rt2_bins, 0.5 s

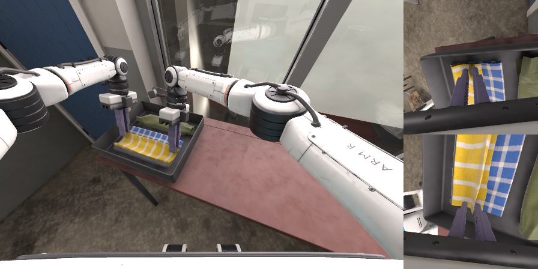R 459 109 848, -37 13 -92, 86 -32 -39, 17. L 543 334 848, -37 13 -92, 86 -32 -39, 10. Base. Head 0 49. Camera 148 0 1281, 66 0 -75, 0 -100 0

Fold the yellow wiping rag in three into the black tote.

0 130 128 130 126 124 128 222 130 127 129 126 124 128 222 128 128 128 128 128
